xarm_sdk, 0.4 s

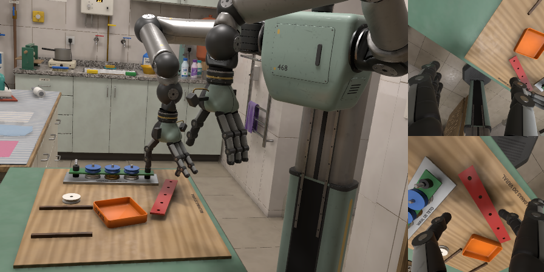R 404 -260 96, 1 0 -100, -27 96 -1, 91, tips 0 -58 145, 23 98 134, 0 51 147, -23 98 133. L 542 63 263, 0 0 -100, 0 -100 0, 126, tips 0 76 145, 23 -74 147, 0 -74 147, -23 -74 147. Base. Camera 1247 709 527, -70 -67 -24, -71 70 9
right.set_servo_cartesian([403.6, -259.9, 96.4, -179.6, 0.3, -164.4])
right.set_gripper_position(613)
right.move_thumb(0.0, -57.7, 145.4)
right.move_index(23.0, 97.6, 133.5)
right.move_middle(0.0, 50.9, 146.7)
right.move_ring(-23.0, 97.7, 133.4)
left.set_servo_cartesian([541.6, 63.4, 262.5, -179.9, 0.1, 0.0])
left.set_gripper_position(850)
left.move_thumb(0.0, 75.7, 144.9)
left.move_index(23.0, -74.1, 146.5)
left.move_middle(0.0, -74.1, 146.5)
left.move_ring(-23.0, -74.1, 146.5)
base.move(0.0, 0.0, 0.0)

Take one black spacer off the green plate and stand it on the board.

right.set_servo_cartesian([384.7, -325.4, 104.1, -179.9, 0.0, -190.8])
right.set_gripper_position(423)
right.move_thumb(0.0, -45.7, 144.9)
right.move_index(23.0, 102.2, 128.8)
right.move_middle(0.0, 31.9, 146.6)
right.move_ring(-23.0, 102.4, 128.9)
left.set_servo_cartesian([541.5, 62.8, 262.6, -179.9, 0.1, 0.0])
